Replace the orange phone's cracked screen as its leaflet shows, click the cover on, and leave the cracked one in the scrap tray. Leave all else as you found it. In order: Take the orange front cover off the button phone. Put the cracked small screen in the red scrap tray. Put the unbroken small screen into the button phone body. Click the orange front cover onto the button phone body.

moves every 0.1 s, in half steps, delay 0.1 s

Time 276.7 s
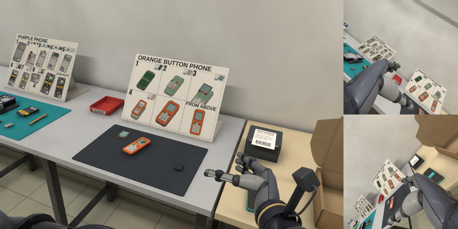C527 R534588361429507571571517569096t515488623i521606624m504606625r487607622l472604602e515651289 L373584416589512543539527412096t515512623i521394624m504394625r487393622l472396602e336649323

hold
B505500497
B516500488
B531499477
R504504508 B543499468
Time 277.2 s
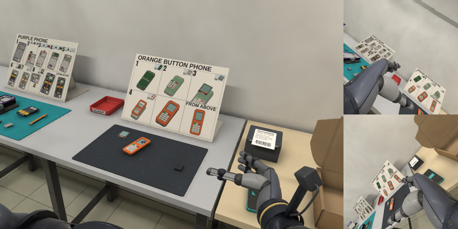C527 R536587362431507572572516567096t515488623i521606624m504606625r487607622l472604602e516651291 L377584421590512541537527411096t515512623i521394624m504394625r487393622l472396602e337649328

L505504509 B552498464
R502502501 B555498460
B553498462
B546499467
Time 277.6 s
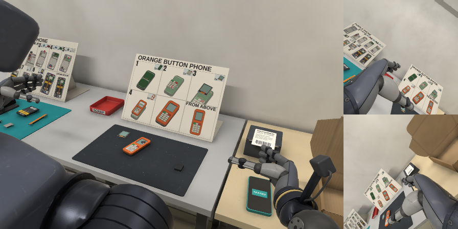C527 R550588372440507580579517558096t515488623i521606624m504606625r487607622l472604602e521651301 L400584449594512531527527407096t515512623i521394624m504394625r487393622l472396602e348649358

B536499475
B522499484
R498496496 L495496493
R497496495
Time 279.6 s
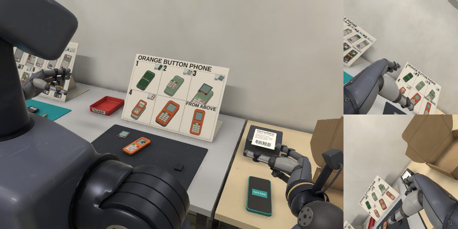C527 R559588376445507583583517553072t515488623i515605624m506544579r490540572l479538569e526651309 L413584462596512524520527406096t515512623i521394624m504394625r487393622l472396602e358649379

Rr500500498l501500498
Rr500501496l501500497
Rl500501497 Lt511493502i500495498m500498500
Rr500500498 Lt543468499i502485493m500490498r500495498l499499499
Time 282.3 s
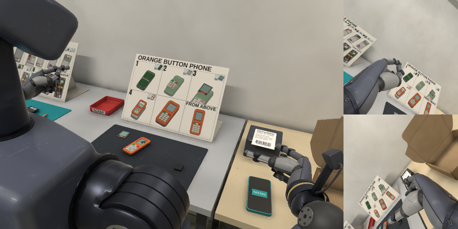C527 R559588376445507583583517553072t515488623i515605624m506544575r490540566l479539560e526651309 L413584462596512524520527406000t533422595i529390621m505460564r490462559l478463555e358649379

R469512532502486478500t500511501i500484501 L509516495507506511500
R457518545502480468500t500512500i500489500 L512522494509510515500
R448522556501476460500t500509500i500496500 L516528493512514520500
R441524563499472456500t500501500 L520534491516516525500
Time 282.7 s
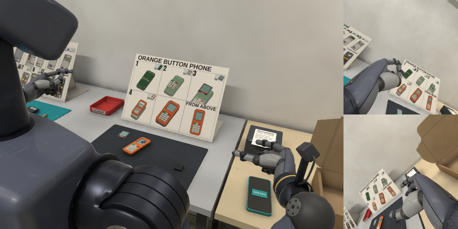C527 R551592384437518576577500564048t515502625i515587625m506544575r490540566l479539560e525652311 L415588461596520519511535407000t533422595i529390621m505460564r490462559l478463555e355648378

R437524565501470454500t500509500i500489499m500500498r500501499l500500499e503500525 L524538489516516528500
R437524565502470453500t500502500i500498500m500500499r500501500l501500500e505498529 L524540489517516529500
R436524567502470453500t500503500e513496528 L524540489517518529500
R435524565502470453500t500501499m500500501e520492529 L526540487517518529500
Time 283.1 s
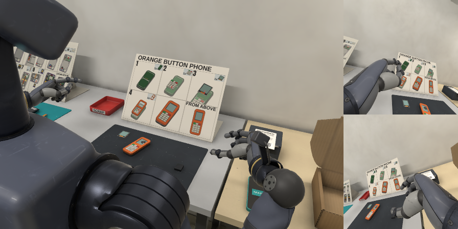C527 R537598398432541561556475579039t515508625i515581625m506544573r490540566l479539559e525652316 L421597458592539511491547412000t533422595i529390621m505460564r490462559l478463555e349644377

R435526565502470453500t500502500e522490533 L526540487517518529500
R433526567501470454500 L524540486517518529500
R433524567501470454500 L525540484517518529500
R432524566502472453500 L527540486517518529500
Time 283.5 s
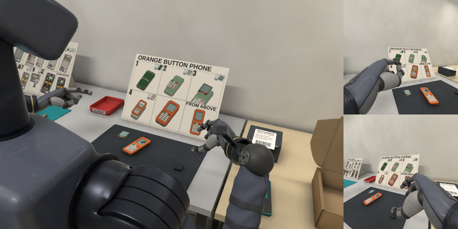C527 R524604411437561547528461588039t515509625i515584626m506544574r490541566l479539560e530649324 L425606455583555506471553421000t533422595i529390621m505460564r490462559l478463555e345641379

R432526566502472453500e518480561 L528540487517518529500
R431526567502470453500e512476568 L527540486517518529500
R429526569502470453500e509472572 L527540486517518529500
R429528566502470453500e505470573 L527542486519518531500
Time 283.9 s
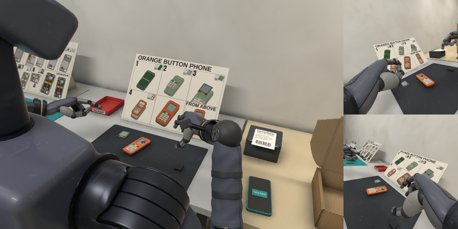C527 R507611427456583534488457589039t515510625i515584626m506544574r490541566l479539560e535644337 L431617452567574504445554435000t533422595i529390621m505460564r490462559l478463555e342638383

R429528566504470454500 L527542486517518529500
R429526566504470454500 L528540484517518529500
R429528566501472454500 L528542484517518529500
R429530563501472454500 L531540484519518528500e513498528
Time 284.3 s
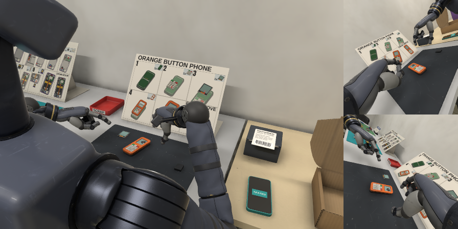C527 R493618441481594528453466582039t515510625i515584626m506544574r490541566l479539560e535637354 L437627449549587507426546452000t533422595i529390621m505460564r490462559l478463555e341634389

R429534556504470454500e486454568 L533536485517518527500
R436540548504470454500e496448559 L537532486516516525500
R448544533503474458500e506448546 L536524488514512521500
R458544517502478466500e504462534 L532518489510510516500
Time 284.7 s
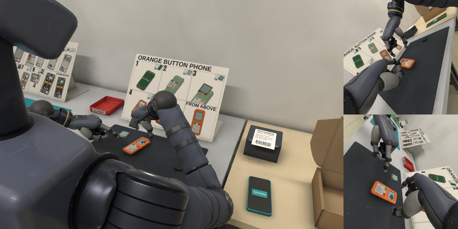C527 R479627453509596527428487568039t515510625i515584626m506544574r490541566l479539560e532627369 L444635446532594514412535467000t533422595i529390621m505460564r490462559l478463555e345634396

R473536509502484476500 L525512492507508511500
R483524505501488483500 L517506495504504508500
R492510501 L508502496502502504500
hold
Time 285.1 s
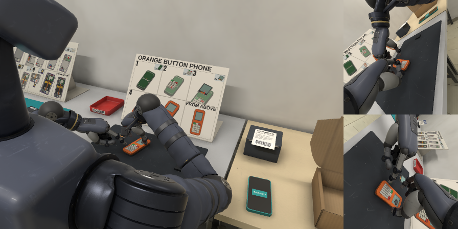C527 R474634455522593530419500559039t515510625i515584626m506544574r490541566l479539560e532621374 L448638444525595517408529473000t533422595i529390621m505460564r490462559l478463555e350635401

hold
R500500500
R502502501 L502502501
R502516501 L514508508
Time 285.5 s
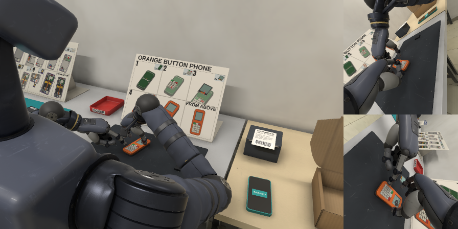C527 R474634455522593530419500559039t515510625i515584626m506544574r490541566l479539560e532621375 L448638444525595517408529473000t533422595i529390621m505460564r490462559l478463555e350635401

R502528501501502498500 L524514514
R504530501 L526516516
R503524500 L522516515
R500514500 L514516508
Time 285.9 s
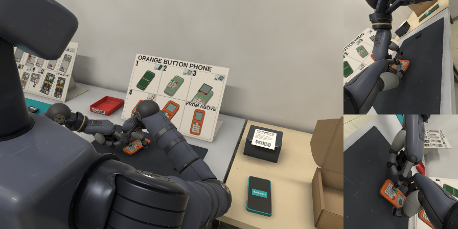C527 R474639455523593530420500560039t515510625i515584626m506544574r490541566l479539560e532623373 L453641447525595517408529473000t533422595i529390621m505460564r490462559l478463555e354636403

L506514502
L500516500
L498518499
L498520499i499502501
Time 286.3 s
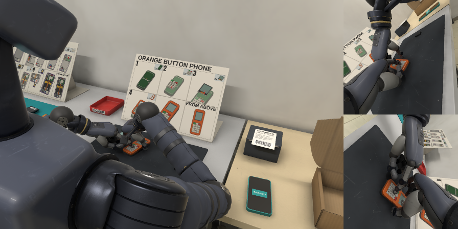C527 R474640455523593530420500560039t515510625i515584626m506544574r490541566l479539560e531624372 L454643448526595517408530474000t533422595i529388620m505460564r490462559l478463555e355638402

L499524502i500504501
hold
hold
Li500506502
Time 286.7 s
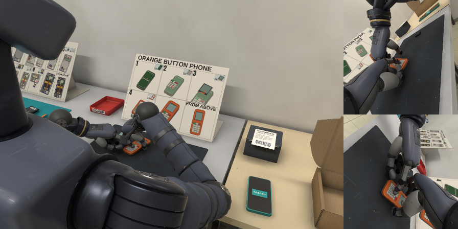C527 R474640455523592530420500560039t515510625i515584626m506544574r490541566l479539560e531624372 L454645448528594518409532474000t533422595i529384618m505460564r490462559l478463555e354638400

Li500506503
Li500507503
Li500508504
Li500509504
R502502504
Li500510505
Li500511505
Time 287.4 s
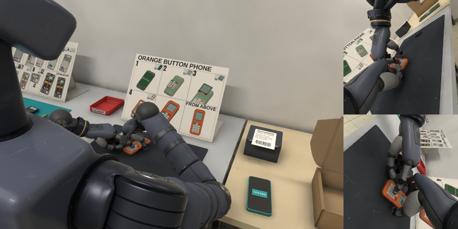C527 R474640455523593530420500560039t515510625i515584626m506544574r490541566l479539560e531624372 L454645448529594518409533474000t533422595i529385619m505460564r490462559l478463555e354638400

Li499513505
Li499513505
R503502503t500504500i500496500 Li499514505
R504502501500498503500 Li499515505
Ri500496500 L500520500
Rt500503500i500495500 Li499515505
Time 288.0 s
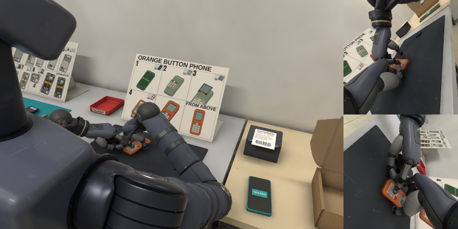C527 R474640455522593531419499559034t515513625i515581626m506544574r490541566l479539560e532624372 L454644448529594518409533474000t533422595i529387620m505460564r490462559l478463555e354638400

Rt500503500i500495500 Li499516505
Rt500503500i500495500
Rt500504500i500495500 Li500517505
Rt500500499i500494500
Rt500504499i500495499 Li499518505
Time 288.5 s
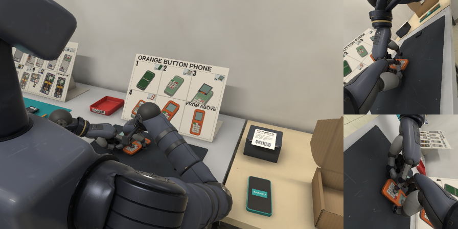C527 R474640455522593531419499559029t515515625i515576626m506544574r490541566l479539560e532624372 L454644448530594518409533474000t533422595i529387620m505460564r490462559l478463555e354638400

Rt500510499i501489498m500500497r500500497l500500498 Li499518505
Rt501518497i502484496 Li499519505
R502498501i502483496m500500497r500500497l500500497
R500496503t501518497i502482496m500500497r500500497l501500497 Li499519505
R500494503i502481496m500500497r500500497
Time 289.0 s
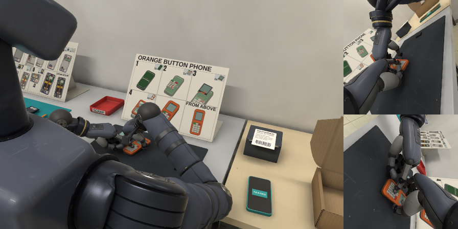C527 R474640455522593531419499559026t515517624i515574625m506544571r490540564l479539558e532624372 L455644448530594518410534474000t533422595i529389621m505460564r490462559l478463555e354638400

R500492503m500500497r500500497l501500498 Li499519505
R500492503m500500497r500500497l500500498
R502492501 Li499520505
Rm500500497r500501497l500500498
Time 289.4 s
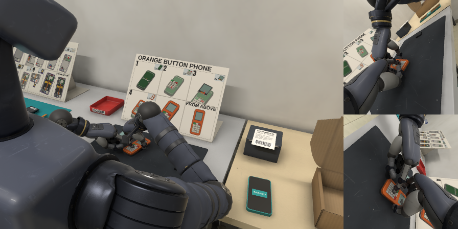C527 R475640455522593530419499559026t516517624i516573626m506544568r490540560l479540555e532624372 L455644448530594518410534474000t533422595i529389621m505460564r490462559l478463555e354638400

R502502501
Rm500500497l500501498 Li499520505
hold
Rm500501498r499501499
Li499520505
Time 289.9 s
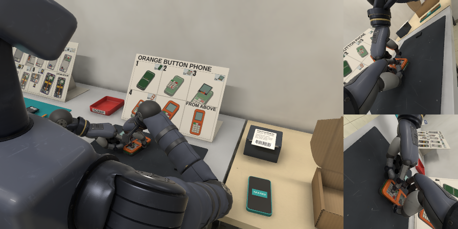C527 R475638455522593531419499559026t515517624i515573626m506544563r490541557l479541552e532624372 L455644448530594518410534474000t533422595i529389621m505460564r490462559l478463555e354638400

R499502502l500501499 Li499521505
Rr500501499
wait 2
Rt501516497i502484496 L497508500
Rt500515498i501485497r500501500 L499494502
L494484498
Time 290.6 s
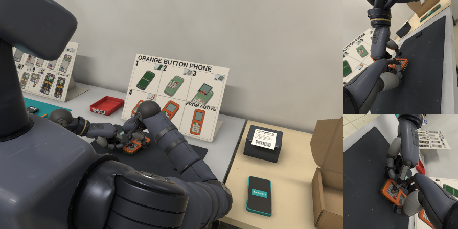C527 R474638455522593531419499559027t515517624i515574625m506545563r490542556l478541551e532624372 L455643448529594518409533474000t533422595i529391622m505460564r490462559l478463555e355638401

Rt501514498i501486497 L482476491
R498494499t501514498i501487498 L464470484500504503500i498513502
R501490498t501513498 L453468482503508500500i498506501
R511490493 L462472500507514498500i500489498
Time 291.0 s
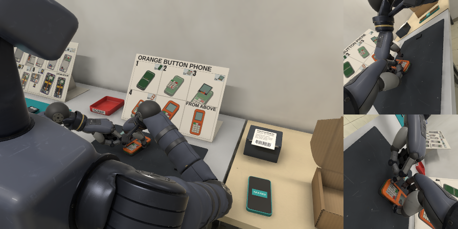C527 R474638455522593531419499559027t515517625i515573625m506545563r490543556l478541551e532624373 L451638446527595517408530474000t533422595i528410626m505460564r490462559l478463555e352635402

R523490488 L477476522511520496500i501484497
R536488480t500513498 L487478533513524493500
R544486474 L488478534513524493500i501489497e494486511
R541486474i502487497 L487478533513524493500i501493498
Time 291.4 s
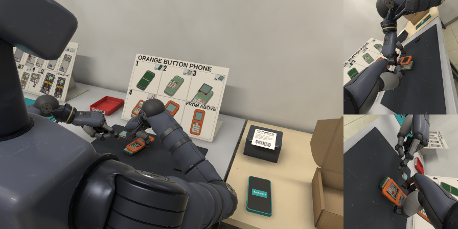C527 R478636453522593531419499559027t515517625i514574626m506545563r490543556l478541551e536623370 L445633449531593520407534487000t533422595i528399624m505460564r490462559l478463555e345629403

R533488478 L488480531512524492500
R519494489 L490484528511518493500
L494488521508512496500
R500500500 L497494510504508498500
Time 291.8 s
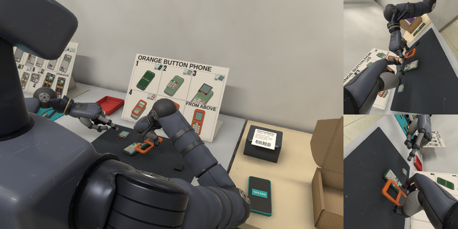C527 R486633448521593531419499559027t515517625i515574625m506545563r490543556l478541551e541622366 L442628457541588522409540509000t533422595i529391622m505460564r490462559l478463555e345627406

hold
hold
hold
hold
hold
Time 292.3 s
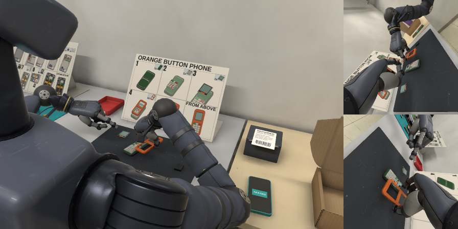C527 R486633448522593531419499559027t515517625i515574625m506545563r490543556l478541551e541622366 L442627458543588523410541513000t533422595i529391622m505460564r490462559l478463555e346627407

R498498499
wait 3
Lt499501502i499500500
Lt499515515i496500501m500500502
Lt493547531i491502502m501499505r500500502l500500501
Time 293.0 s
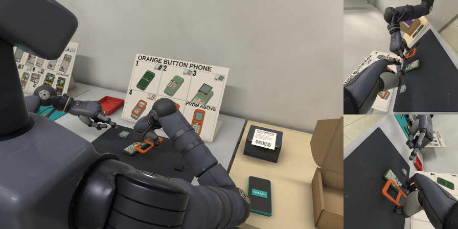C527 R486633448522593531419499559027t515517625i515574625m506545563r490543556l478541551e541622366 L442627458543588523410541513000t533422595i529391622m505460564r490462559l478463555e346627407

Lt489574528i492503502m501498507r500499505l501500501
Lt487568515i492504501m501499506l501499504
Lt487549500i494503501m500498505
Lt492525496m500498504
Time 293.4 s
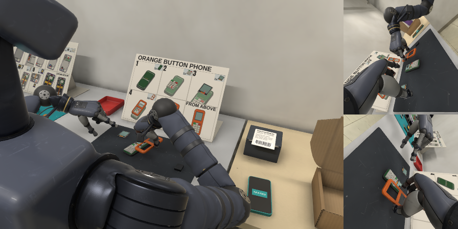C527 R486633448522593531419499559027t515517625i515574625m506545563r490543556l478541551e541622366 L442627458543588523410541513053t522495627i518394624m506458571r490461563l479462557e346627407

Li498500500r500499501
Lr500499501l500499501
Lr500499501
R501500498 Lt500498501i500502501r500499502
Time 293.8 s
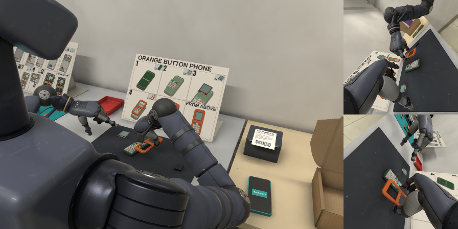C527 R486633448522593531419499559027t515517625i515574625m506545563r490543556l478541551e541622366 L442627458543588523410541513071t516511623i515394624m506456574r490460564l479462559e346627407

R505498491503500497500 L503500500499502502500t500490501i500510502
R509496482507502495500 L510502500499504504500t500486501i500511502
R516496467512506492500 L520502501499508507500t500487501i500512501
R522494453516508487500 L529502503498510509500i500511493
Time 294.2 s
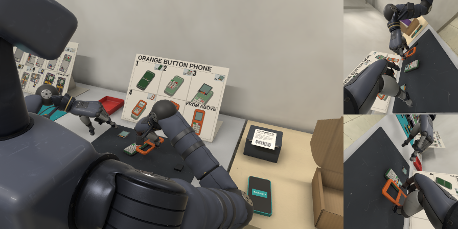C527 R488632445524591534420499560027t515517625i515574625m506545563r490543556l478541551e543623364 L444627458541589521409539515057t515502624i515405626m506456574r490459566l479461560e347627408

R524492448518508484500 L536504503497514513500i500510490
R524494448518508484500 L540506501497516516500t499500497i500512482
R519496457516506487500 L542506503497516516500t500496494i501510488
R514496470510504490500 L543506504497518516500t500491487i501509492
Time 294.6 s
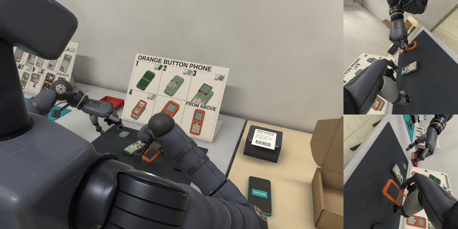C527 R493631434537582544424500565027t515517625i515574625m506545563r490543556l478541551e549625355 L451629458534593515408530524042t515496624i515421612m506456574r490459566l479461560e355625416

R507498485505502494500 L543506504497518516500t501489483i501503498
L542508503495516516500t500490486i500503499
L542508503495516516500t500496498
R500500500 L543506504497518516500t499500503i500504499m500500499r500500499l500500499
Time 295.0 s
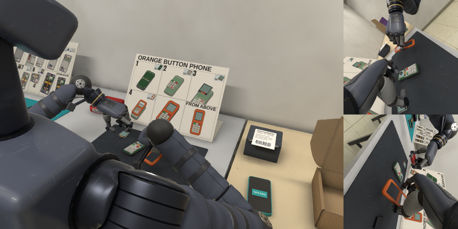C527 R495630432540579546425500566027t515517625i515574625m506545563r490543556l478541551e550625351 L460631459524597508409519536026t516483607i516426607m506456574r490459566l479461560e368622425

L543506504497518516500t500497499i500500501m499500500r499500500l501500500
L542508503497516516500t500497496i500502500m500500499r500500499
L543510501497516516500t501494495i501503499m500500497r500500497l500500498
L541514500496516515500t501499499i500499500m500500501r500500501l500500501
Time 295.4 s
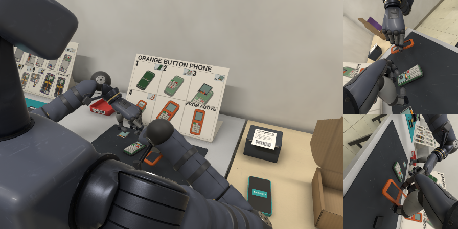C527 R495630432540579546425500566027t515517625i515574625m506545563r490543556l478541551e550625351 L468632459513599504412510546023t516480608i517428608m506456574r490460566l479461559e382617432

L536516500497516513500m500500501r500500501l500500501
L531516499498514512500t500501500m500500502
L522514498500510510500
L514510498501506506500
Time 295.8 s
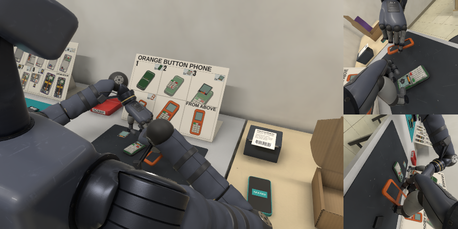C527 R495630432540579546425500566027t515517625i515574625m506545563r490543556l478541551e550625351 L477636459502600500418502557022t517479607i517427608m506456574r490460566l479461560e395613434

L507504501500504503500
hold
hold
hold
L500514500
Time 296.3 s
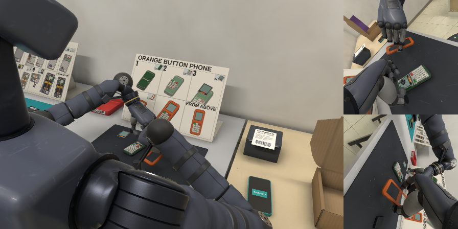C527 R495630432540579546425500566027t515517625i515574625m506545563r490543556l478541551e550625351 L478637459500600500419500559022t516479606i517427608m506456574r490460566l479461560e399612435

L498528499
L498526499
L500518500
hold
